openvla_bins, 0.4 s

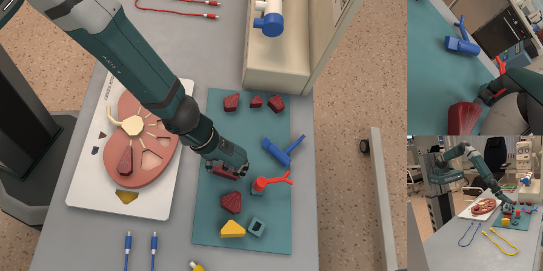R 53 87 833, -8 58 81, 98 19 -4, 38, tips 15 12 125, 15 84 125, 6 45 63. Camera 1664, 5 -44 -90

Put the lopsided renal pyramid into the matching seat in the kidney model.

128 127 129 87 103 80 60 128 128 128 128 128 128 128 128 128
